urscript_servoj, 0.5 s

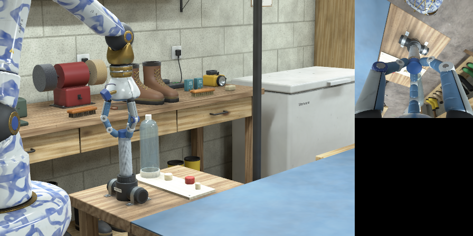R joints -37 18 -27 110 10 54 -81, 462 101 184, 1 0 -100, 5 100 0, 26, tips 0 -21 145, 19 11 145, -18 10 145. Torso joints 575. Base. Camera -404 -1121 515, 64 74 -19, 76 -66 -2
servoj([-0.6449, 0.3117, -0.4652, 1.9208, 0.1663, 0.9346, -1.4194])
rq_move(208)
set_thumb([0.000, -0.021, 0.145])
set_index([0.019, 0.011, 0.145])
set_middle([-0.018, 0.010, 0.145])
set_torso([0.575])
set_base([0.000, 0.000, 0.0000])

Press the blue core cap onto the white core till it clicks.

servoj([-0.6426, 0.3164, -0.4623, 1.9246, 0.1691, 0.9265, -1.4212])
rq_move(233)
set_thumb([0.000, -0.015, 0.143])
set_index([0.011, 0.007, 0.142])
set_middle([-0.011, 0.005, 0.142])
